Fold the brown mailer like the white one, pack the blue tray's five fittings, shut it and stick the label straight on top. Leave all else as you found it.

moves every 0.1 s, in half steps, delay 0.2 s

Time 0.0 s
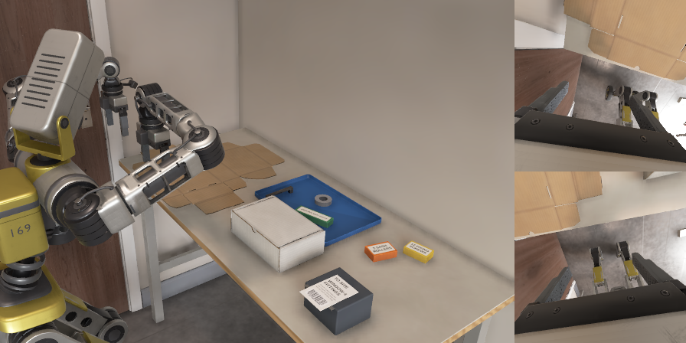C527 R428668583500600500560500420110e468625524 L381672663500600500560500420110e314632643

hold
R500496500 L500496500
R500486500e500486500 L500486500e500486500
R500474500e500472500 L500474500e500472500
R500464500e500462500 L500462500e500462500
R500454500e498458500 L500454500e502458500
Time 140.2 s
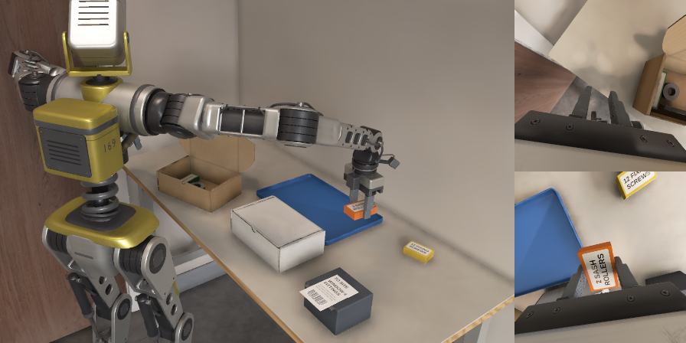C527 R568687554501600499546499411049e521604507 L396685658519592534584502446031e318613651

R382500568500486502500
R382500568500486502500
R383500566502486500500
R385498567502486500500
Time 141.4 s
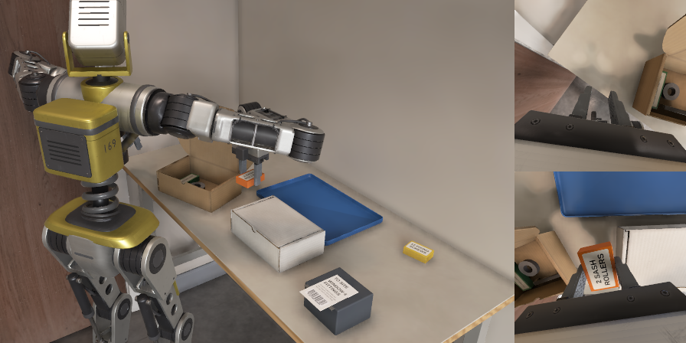C527 R493686598500600499571499430049e528627535 L396685658519592534584502446031e318613651

R422502576500490502500e463542613
R428512575500490500500
R436530567502490500500
R459558541502494500500
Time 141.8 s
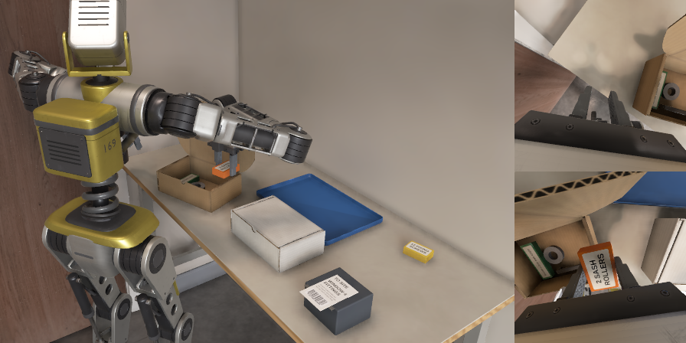C527 R475686613500600499577500436049e522639560 L396685658519592534584502446031e318613651

R484584517
R497596504
R500590500
R500572498
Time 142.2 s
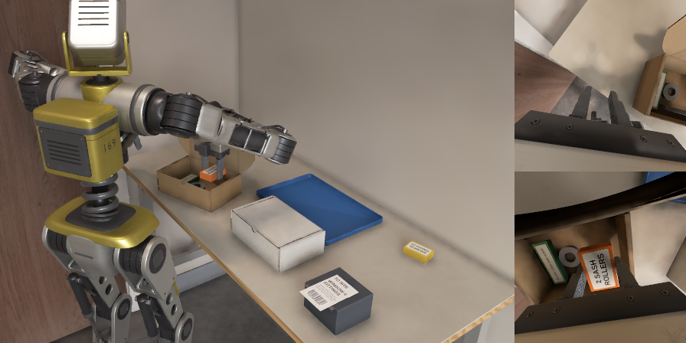C527 R465698623500600499580499440049e514647571 L396685658519592534584502446031e318613651

R500552498
R500528500
R500508500
hold
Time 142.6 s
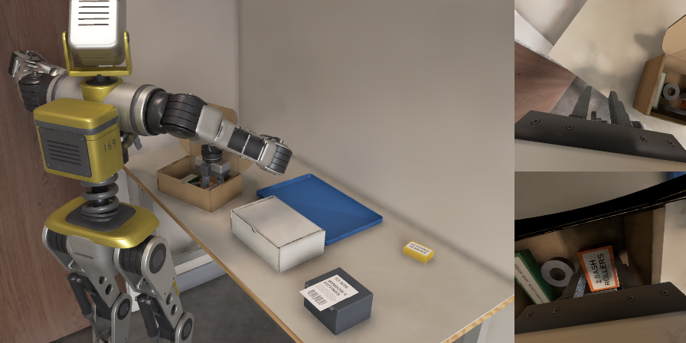C527 R465715623500600500580500440049e512653569 L396685658519592534584502446031e318613651

R500506500
R500506500500500500510
R500506500500500500509
hold
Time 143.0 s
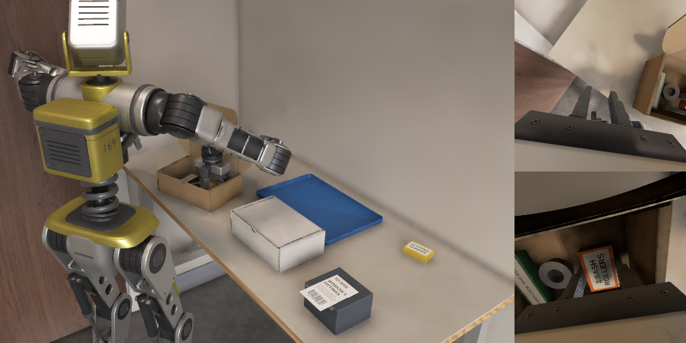C527 R465715623500600500580500440049e512653569 L396685658519592534584502446031e318613651

hold
R500498500
R500462500e509480508
R500418502
R500396500
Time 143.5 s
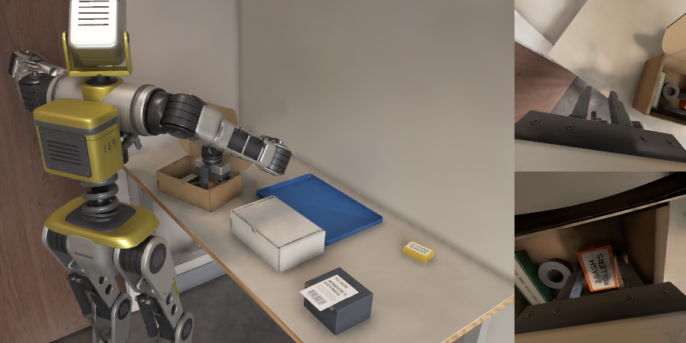C527 R465714623500600500580500440058e512653569 L396685658519592534584502446031e318613651

R505400493
R528424473499510496500
R551450449500520492500
R568474434500526488500
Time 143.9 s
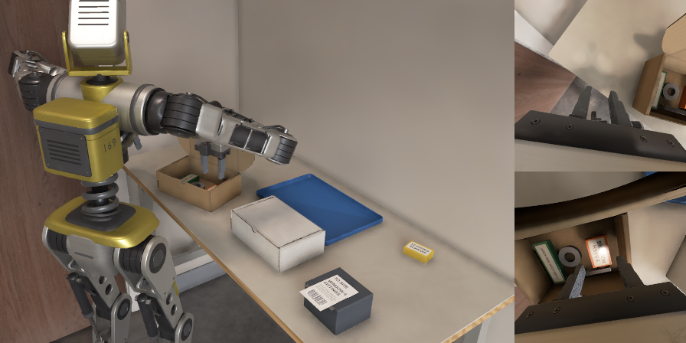C527 R466693622501600500580500439058e515645571 L396685658519592534584502446031e318612651

R575492429501528486500
R581498431501530486500
R586498436500530488515
R591500445500530488500
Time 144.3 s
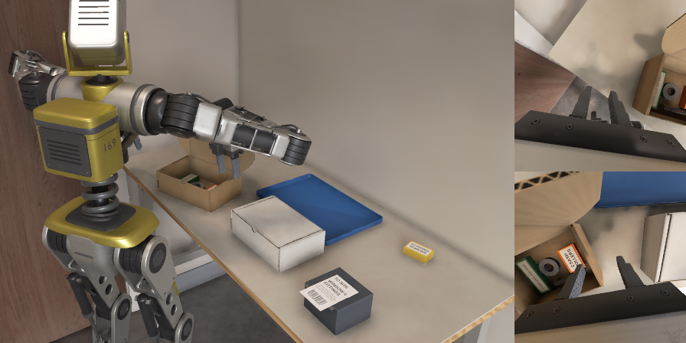C527 R481688608510600500565493425058e523639557 L396685658519592534584502446031e318612651

R598500450501530486500
R606500450499530484500
R614500449499534484500
R618500448501536484500
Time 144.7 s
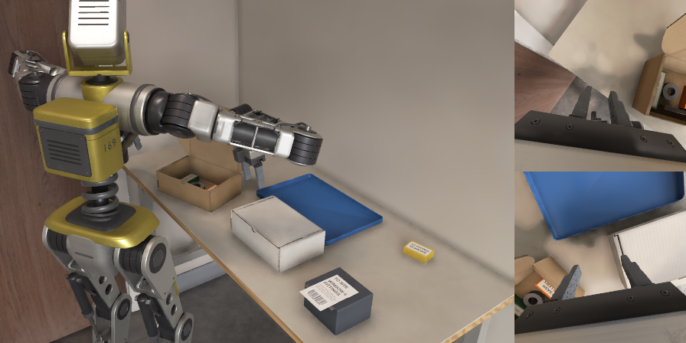C527 R502688595520598497545488412073e527630537 L396685658519592534584502446031e318612651

R619500446501534484500
R619500446501534484500
R617498446501536484500
R617498446502536482500
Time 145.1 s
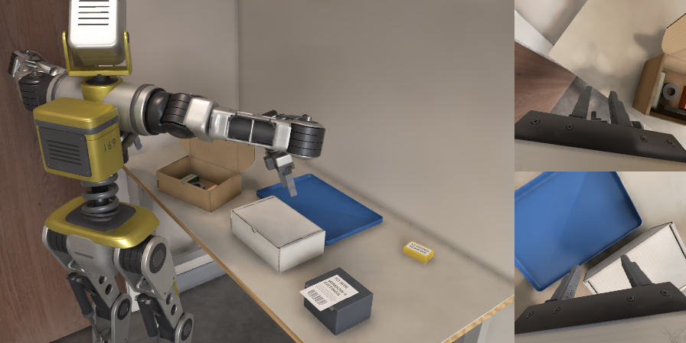C527 R528688583530595491518485403073e527618521 L396685658519592534584502446031e318612651

R617500446502534482500
R617500446501534484500
R615498445501534484500
R615498445501534484500
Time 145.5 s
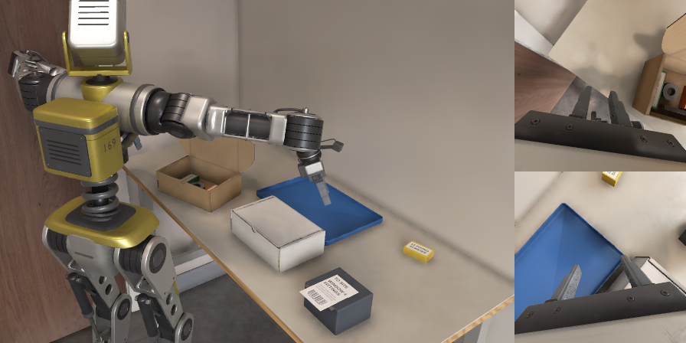C527 R555687571538591482490485402073e525611515 L396685658519592534584502446031e318612651

R615498445501536484500
R615500447502536482500
R615500447502534482500
R612500449501532484500
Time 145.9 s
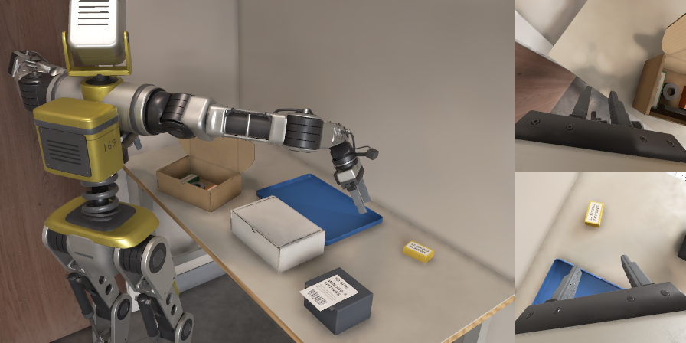C527 R580687558542586472461489408073e525611515 L396685658519592534584502446031e318612651

R607498452501532484500
R596500458501528486500e511540557
R583500464503524486500
R558496477502516490500
